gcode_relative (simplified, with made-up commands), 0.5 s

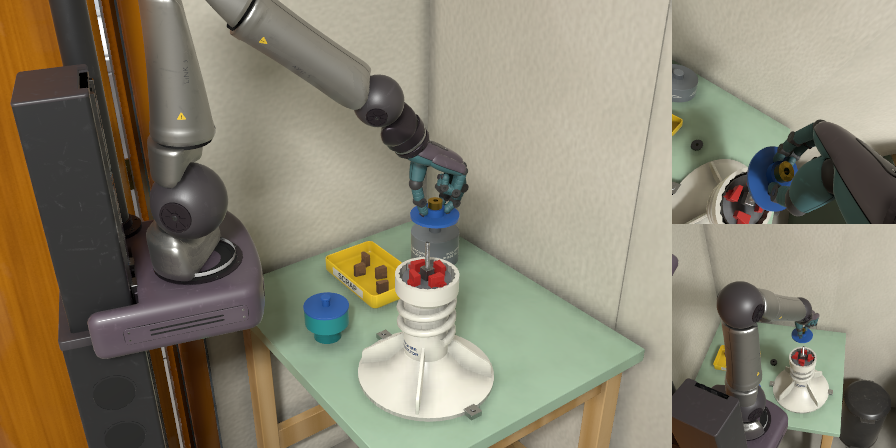R 458 -9 981, -1 0 -100, 99 13 -1, 23, tips 15 26 124, 25 63 125, 6 64 125, -10 42 56, -22 42 51. Base. Camera -4 -1044 1577, 24 84 -48, 96 -29 -4

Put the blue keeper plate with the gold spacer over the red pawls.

G91 G1 X-12.9 Y-10.1 Z-30.0 A0.0 B-0.1 C9.9 S7.8
